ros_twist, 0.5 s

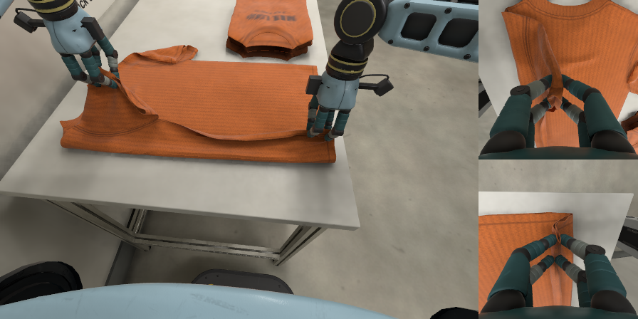R 445 -136 868, -17 0 -99, -99 0 17, 0, tips 19 -8 131, 19 8 132, -19 2 131, -19 -14 131. L 492 332 935, 7 0 -100, 100 0 7, 0, tips 19 4 131, 19 -10 132, -19 -11 132, -19 3 130. Base. Head 6 57. Camera 123 8 1236, 53 5 -84, 10 -100 0

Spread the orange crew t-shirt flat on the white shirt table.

right_twist: {linear: {x: 0.035, y: 0.000, z: -0.033}, angular: {x: -0.01, y: 0.22, z: 0.00}}
right_gripper: {position: 0.000}
right_thumb: {thumb_x: 0.000, thumb_y: 0.000, thumb_z: 0.000}
right_index: {index_x: 0.000, index_y: 0.000, index_z: 0.000}
right_middle: {middle_x: 0.000, middle_y: 0.000, middle_z: 0.000}
right_ring: {ring_x: 0.000, ring_y: 0.000, ring_z: 0.000}
left_twist: {linear: {x: 0.077, y: 0.003, z: -0.095}, angular: {x: 0.00, y: 0.27, z: -0.01}}
left_gripper: {position: 0.000}
left_thumb: {thumb_x: 0.000, thumb_y: 0.000, thumb_z: 0.000}
left_index: {index_x: 0.000, index_y: 0.000, index_z: 0.000}
left_middle: {middle_x: 0.000, middle_y: 0.000, middle_z: 0.000}
left_ring: {ring_x: 0.000, ring_y: 0.000, ring_z: 0.000}
cmd_vel: {linear: {x: 0.000, y: 0.000}, angular: {z: 0.000}}
head: {pan: 0.00, tilt: 0.00}
